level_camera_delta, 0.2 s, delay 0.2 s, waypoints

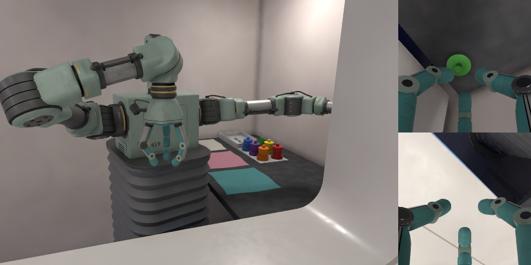R -81 225 643, 0 100 0, 85 0 53, 40, tips 0 -28 146, 24 14 146, -24 14 146. L 644 400 1019, 6 100 -1, -31 3 95, 31, tips 0 24 146, 21 -12 146, -21 -11 147. Base. Camera 1396, 0 24 97, 100 -1 0

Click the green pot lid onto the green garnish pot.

R502502494500500500500t500500500i500500500m500500500 L502502494500500500501t500500500i500500500m500500500
